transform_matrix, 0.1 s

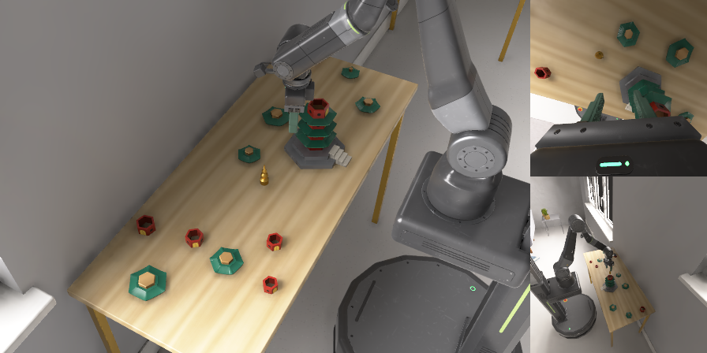R 495 -19 883, 1 0 -100, 40 -91 1, 54. Base. Camera 59 966 1852, 31 -60 -74, -89 -47 0
matrix: 0.914 0.405 0.009 0.495 0.405 -0.914 -0.004 -0.019 0.007 0.007 -1.000 0.883; gripper: 0.054
base: 0.000 0.000 0.000

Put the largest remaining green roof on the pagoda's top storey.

matrix: 0.931 0.365 0.012 0.509 0.365 -0.931 0.007 0.032 0.014 -0.002 -1.000 0.872
